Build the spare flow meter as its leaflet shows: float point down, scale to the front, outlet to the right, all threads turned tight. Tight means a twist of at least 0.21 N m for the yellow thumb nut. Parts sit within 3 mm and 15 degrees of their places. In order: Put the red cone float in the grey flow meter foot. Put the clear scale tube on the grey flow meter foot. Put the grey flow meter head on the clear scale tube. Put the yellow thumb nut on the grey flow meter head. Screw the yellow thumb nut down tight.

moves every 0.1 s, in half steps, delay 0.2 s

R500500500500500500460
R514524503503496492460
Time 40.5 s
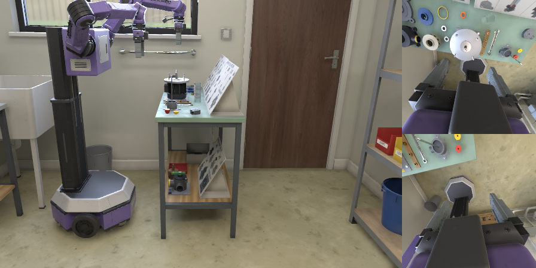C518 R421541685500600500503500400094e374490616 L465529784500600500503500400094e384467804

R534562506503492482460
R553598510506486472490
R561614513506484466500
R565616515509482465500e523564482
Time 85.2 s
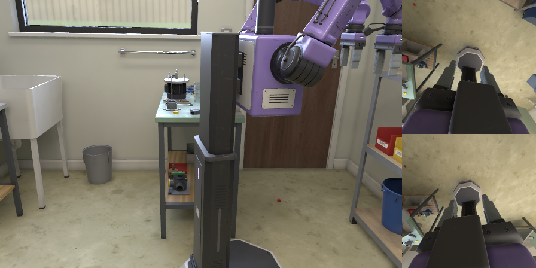C518 R669539545500600500526500403060e615462485 L656538594500600500526500403060e579463622

B554503555
B547503549
B540502540
R496498496 B532502533
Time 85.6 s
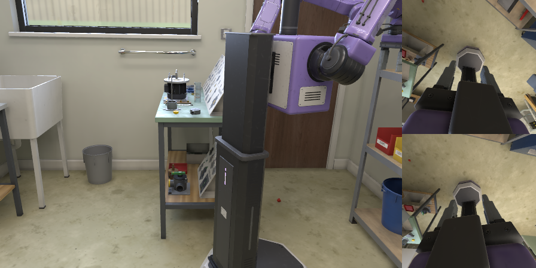C518 R687539573500600500542500409060e644462504 L666538618500600500542500409060e586463633

L496498496 B525501523
B517501515
R498498496 L498498494 B509501506
hold
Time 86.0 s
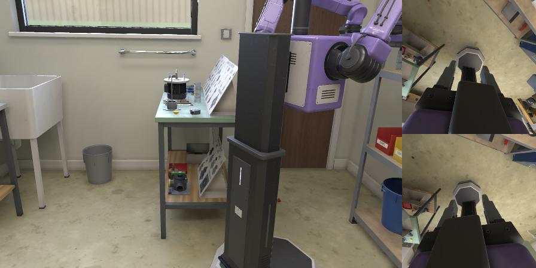C518 R694539587500600500549500413060e657462514 L670538631500600500549500413060e589463639

hold
hold
hold
hold
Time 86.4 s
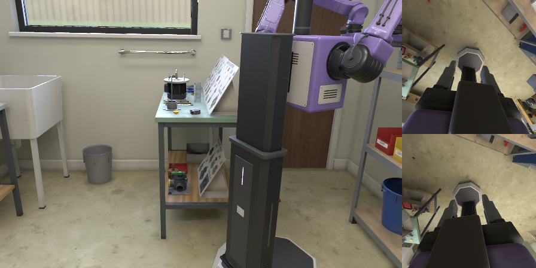C518 R695538586501600500549500413060e657462515 L670538630500600500549500413060e589463639

L502500502
hold
hold
hold
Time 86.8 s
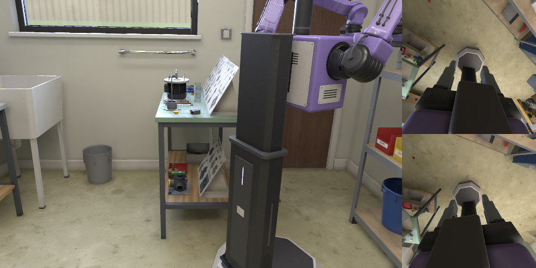C518 R695538587500600500549500413060e657462515 L670538631500600500549500413060e589463639

hold
R500506502500500500496 L502500500 B500500500
R501540512 L509498493500504500500
R502580522 L517496485500506500500e516508505
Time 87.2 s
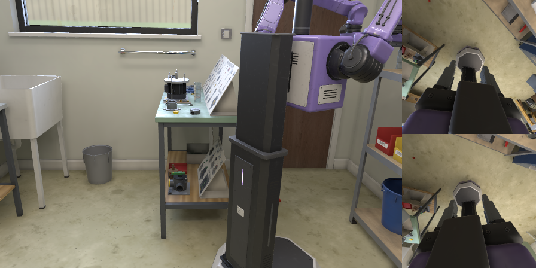C518 R695539587501600500549500413056e657462515 L670538631500600500549500413060e589463640

R504610530 L523494482500510500500e522512508
R505620534 L525494482500510500500e523514510
R505620536 L525494482500510500500e524514506
R504620534 L524494480500510500500e526514504
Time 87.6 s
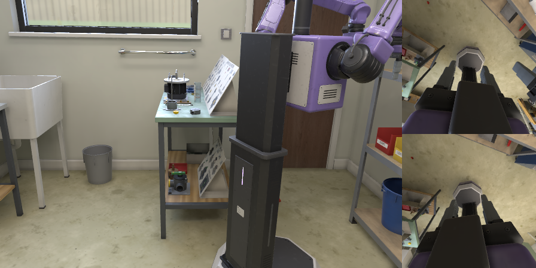C518 R695557593500600500549500413056e662466523 L674537628500600500544500410060e592464640

R504618534 L524494480500510500500e526514502
R504620534 L526494480500510500500e526514502
R505620534 L525494482500510500500e526514502
R504620534 L525492482500510500500e526514502
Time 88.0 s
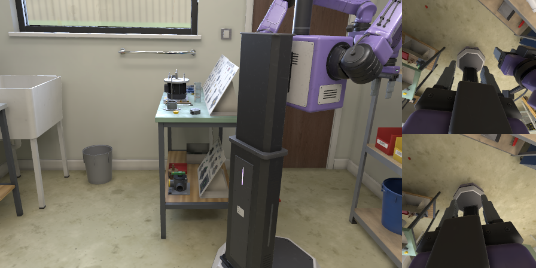C518 R696575598500600499549499413056e668474534 L678536625500600500540500408060e597467641

R504618534 L525492482500510500500e526516504
R504618534 L524494480500510500500e528520506
R504620534 L524494480500510500500e531530516
R504614534502500500500 L523496482500510500500e530536524
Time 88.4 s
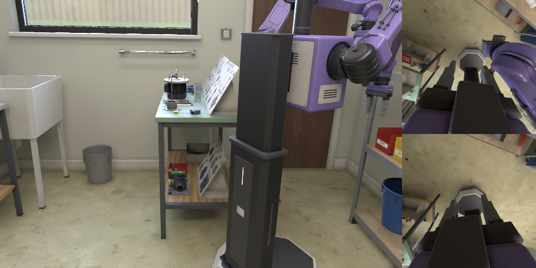C518 R697596604500600499549499413056e672486545 L682535621500600500534500406060e602470641

R502580524 L517496489e522530524
L508498495
hold
hold
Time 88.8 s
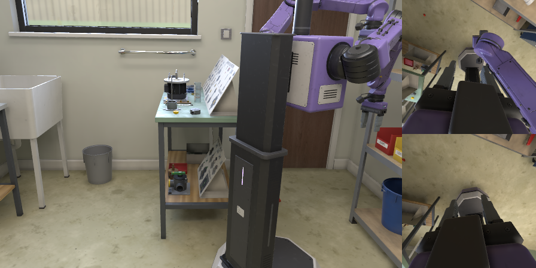C518 R697612608499600500549500413056e674498552 L686534619500600500530500405060e606475645

hold
B501500501
B508500505
B520500512
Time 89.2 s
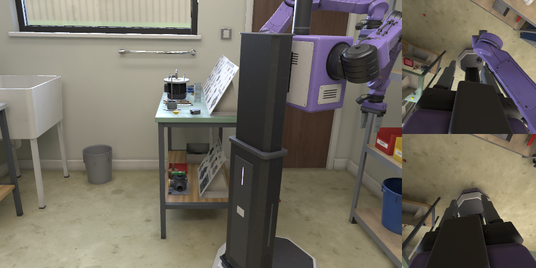C518 R697611608500600500549500413056e674498552 L685534619500600500530500405060e606475645

B535501519
B548501523
R506506506 B559501529
B565501533
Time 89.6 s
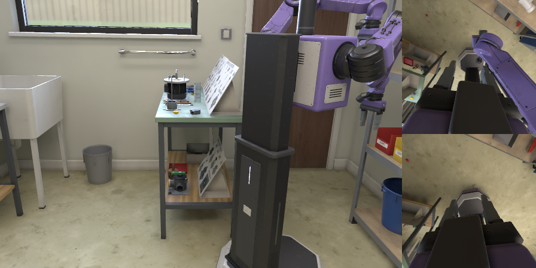C518 R703611621500600501554500416056e684498564 L691534631500600501536500407060e610475652

L502500502 B566501537
B562501536
B556501534
B546501528
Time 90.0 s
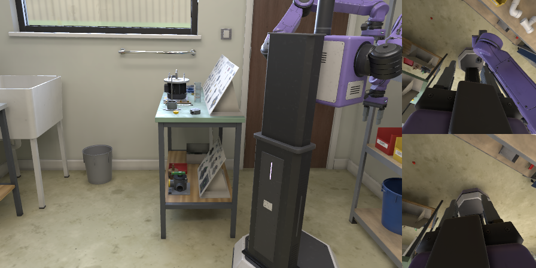C518 R719612650500600500563500422056e704498588 L706534659500600500545500411060e622475669

B532500520
B517500510
R496496494 L495496492 B508500508
B511500518
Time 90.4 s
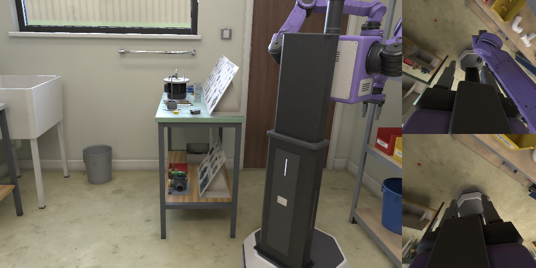C518 R725612663500600500566500425056e714498602 L712535671499600500549500413060e628475678

B521500533
R502502506 B534501547
B543502558
R503504508 L503506512 B551503568
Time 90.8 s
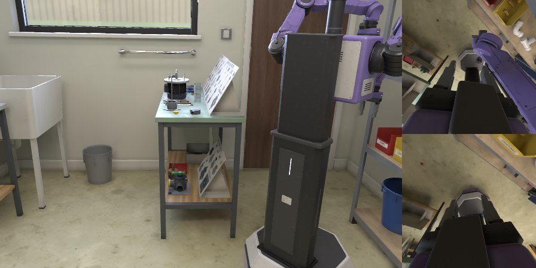C518 R723611674500600501572500431056e718498614 L709533680500600501556501417060e626475683

R498500504 B556503575
B559504578
B559504580
B557504578
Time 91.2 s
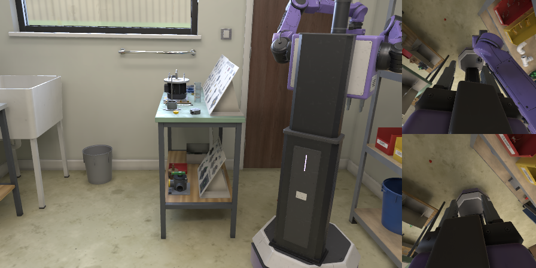C518 R717611709500600500584500446056e724498649 L702534713500600500571500430060e620475698

B553503572
B547503564
L498496494 B539502553
R500498496 B529501540
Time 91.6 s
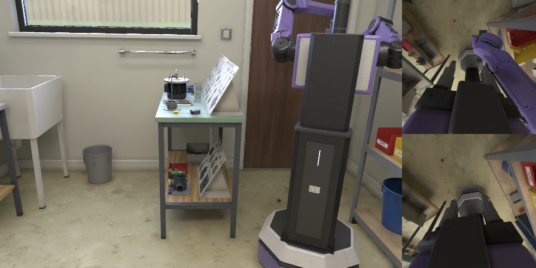C518 R703612745500600500594500466056e723499683 L687534745500600500585500447060e611475711

B518501524
R504498494 L502498494
L505498492
hold
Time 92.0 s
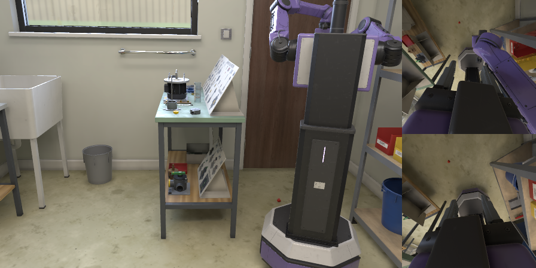C518 R698612753500600500596500472056e721499697 L682534753500600500588500452060e607475715

hold
hold
hold
hold
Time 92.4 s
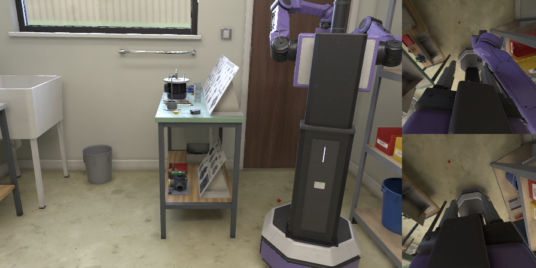C518 R698612753500600500596500472056e721498697 L682534752500600500588500452060e607475715

hold
hold
B505500503
B516500511
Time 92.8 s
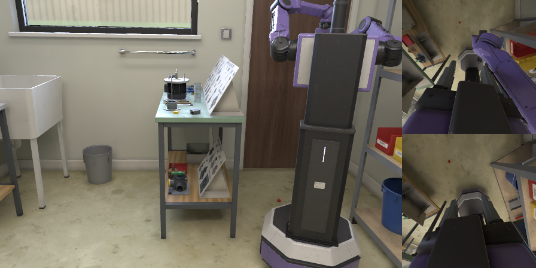C518 R698612753500600500596500472056e721498697 L682534752500600500588500452060e607475715

B532501521
B546501530
L499506512 B557501535
R500504506 B563502540
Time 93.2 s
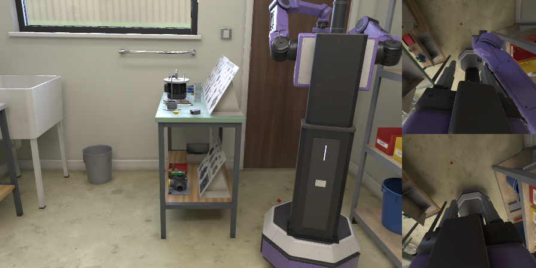C518 R692611768500600500598500479056e719498711 L677534767500600500591500459060e605475723

B565502545
B563502544
L496498498 B556502539
B546501533
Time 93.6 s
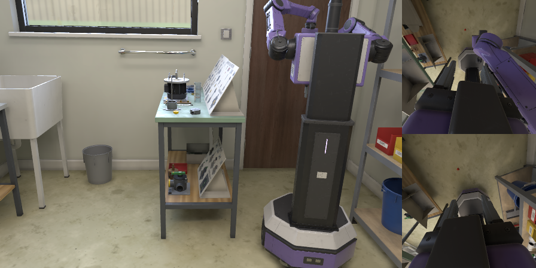C518 R682612797500600500600500490056e715498742 L666534794500600500595500470060e600475741

B533501523
B518500512
R502496494
L503496490
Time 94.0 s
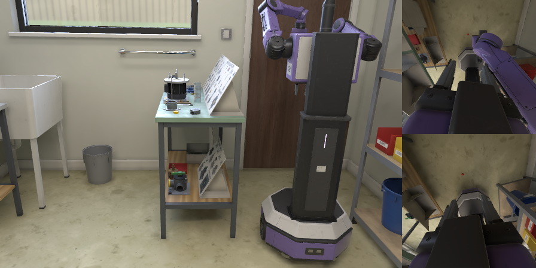C518 R675612810500600499600500496056e711498760 L660535807500600499597500475060e596475751

L503496492
hold
hold
hold
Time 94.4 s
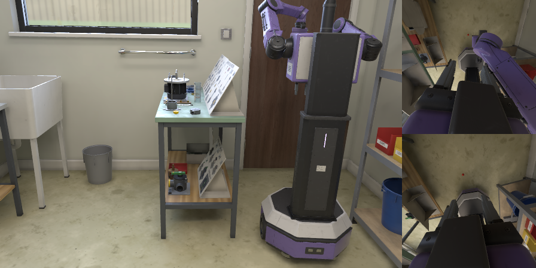C518 R675611809500600500600500496056e711498760 L660534805500600500597500475060e596475751

hold
hold
hold
hold
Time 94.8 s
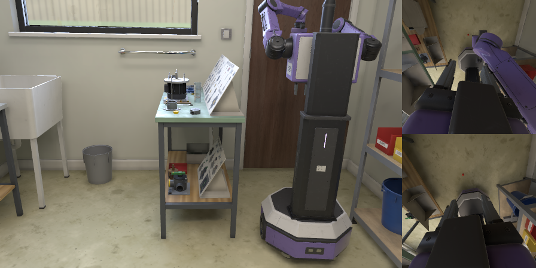C518 R675612809500600500600500496056e711498760 L660534805500600500597500475060e596475751

hold
R500502500 L500502500
R500506500e500508500 L500506498e500508500
R500514500e500514500 L500514498e500516500
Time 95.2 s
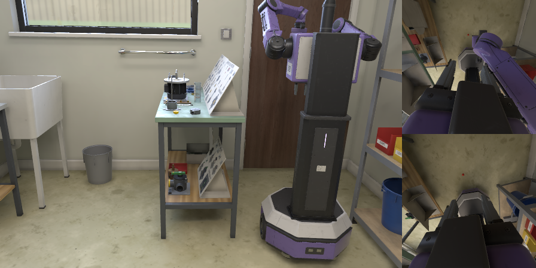C518 R675612809500600500600500496056e711498760 L660534805500600500597500475060e596475751

R500524500e500524500 L500524500e500524500
R500530500e500530500 L500530502e500530500
R500538500e500538500 L500538500e500538500
R500546500e500546500 L500546500e500546500
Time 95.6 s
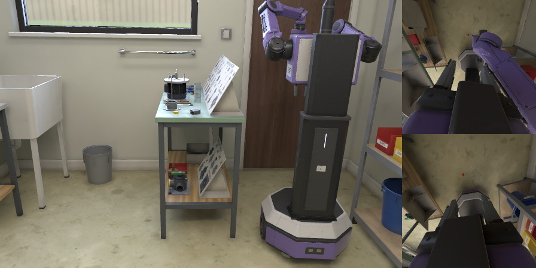C518 R675615809500600500600500496056e711502761 L660538805500600500597500475060e596478751

R500554500e500552500 L500554500e500552500
R500560500e498558502 L500560500e500554502
R500560500e498558502 L500562500e498554502
R500558500e498556502 L500558500e498554502
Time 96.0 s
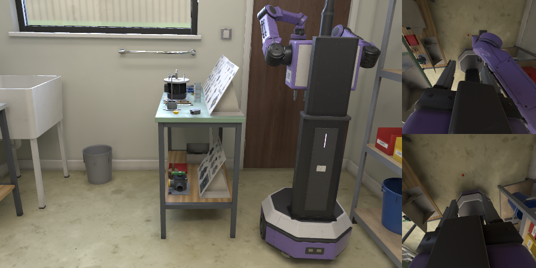C518 R675624809500600500600500496056e711511761 L660547805500600500597500475060e596487751

R500552500e500552500 L500552500e500552500
R500552500e500552500 L500552498e500552500
R500552500e500552500 L500552498e500552500
R500554500e500552500 L500552500e500552500
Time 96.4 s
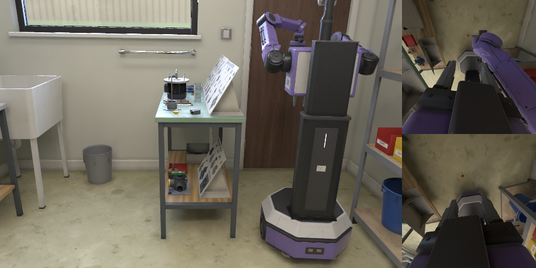C518 R675634809500600500600500496056e711520761 L660557805500600500597500475060e596496751

R500550500e500550500 L500548500e500552500
R500550500e500550500 L500550500e500552500
R500548498e500550500 L500548500e500552500
R500552498e500552500 L500552500e500552500
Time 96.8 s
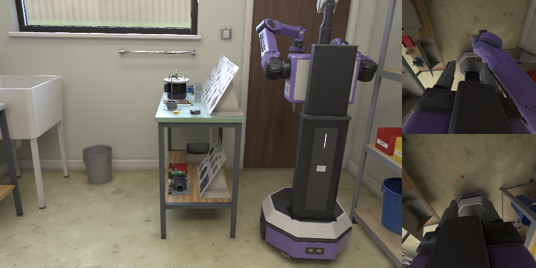C518 R675643809500600500600500496056e711530761 L660566805500600500597500475060e596505751

R500550500e500550500 L500550500e500552500
R500550500e500550500 L500550500e500550500
R500548500e500550500 L500548500e500550500
R500548500e500550500 L500548500e500550498
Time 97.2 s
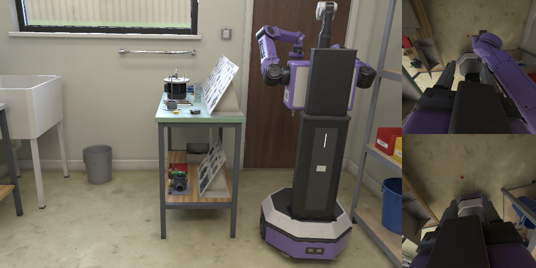C518 R675652809500600500600500496056e711539761 L660575805500600500597500475060e596514751

R500552500e500552500 L500552498e500552500
R500552500e500552500 L500552498e500552500
R500552500e500552500 L500552500e500552500
R500552500e500552500 L500554500e500552500
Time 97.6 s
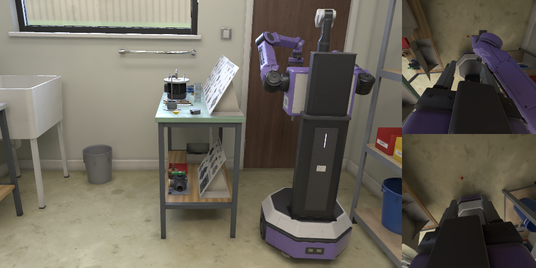C518 R675661809500600500600500496056e711548761 L660584805500600500597500475060e596523751

R500552500e500552500 L500552500e500552500
R500550500e500552500 L500552500e500552500
R500552500e500552500 L500552500e500552500
R500550500e500552500 L500550500e500552500
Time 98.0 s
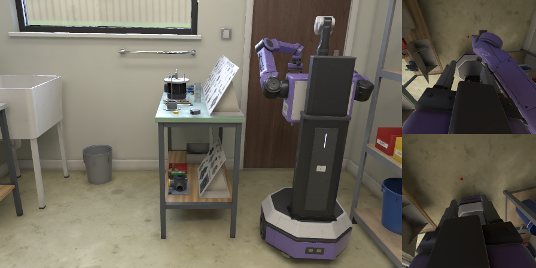C518 R675671809500600500600500496056e711557761 L660594805500600500597500475060e596532751

R500554500e500552500 L500552500e500552500
R500550500e500550500 L500550500e500550500
R500552500e500550500 L500552500e500550500
R500548500e500548500 L500548498e500550500
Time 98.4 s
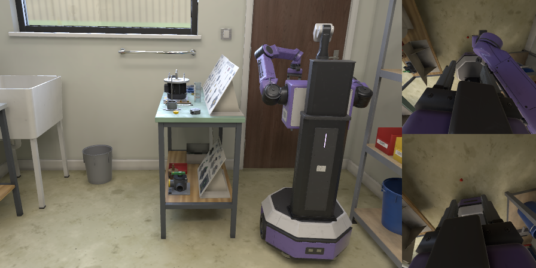C518 R675680809500600500600500496056e711566761 L660602805500600500597500475060e596541751

R500548500e500550500 L500548498e500550500
R500548500e500548500 L500548500e500550500
R500548500e500548500 L500548500e500550500
R500550500e500550500 L500550500e500550500
